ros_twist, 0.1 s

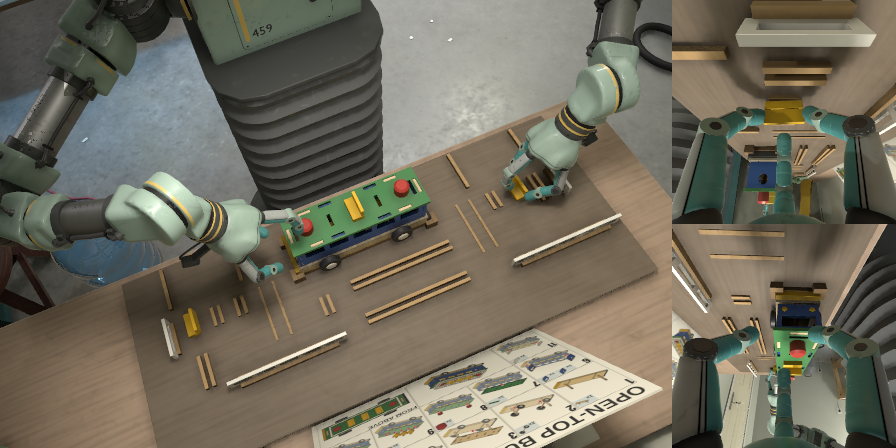R 398 -153 152, 1 47 -88, -88 43 22, 64, tips 0 -40 147, 34 20 147, -35 20 147. L 426 302 53, 0 -43 -90, 87 44 -22, 36, tips 0 32 146, 24 -18 146, -15 -8 142. Base. Camera 781 -132 914, -44 9 -89, 38 92 -9

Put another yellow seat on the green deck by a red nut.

right_twist: {linear: {x: 0.031, y: -0.227, z: -0.051}, angular: {x: 0.21, y: 0.04, z: 0.00}}
right_gripper: {position: 0.064}
right_thumb: {thumb_x: 0.000, thumb_y: 0.000, thumb_z: 0.000}
right_index: {index_x: 0.000, index_y: 0.000, index_z: 0.000}
right_middle: {middle_x: 0.000, middle_y: 0.000, middle_z: 0.000}
left_twist: {linear: {x: 0.000, y: 0.000, z: 0.000}, angular: {x: 0.00, y: 0.00, z: 0.00}}
left_gripper: {position: 0.020}
left_thumb: {thumb_x: 0.000, thumb_y: 0.000, thumb_z: 0.000}
left_index: {index_x: 0.000, index_y: 0.000, index_z: 0.000}
left_middle: {middle_x: 0.000, middle_y: 0.000, middle_z: 0.000}
cmd_vel: {linear: {x: 0.000, y: 0.000}, angular: {z: 0.00}}
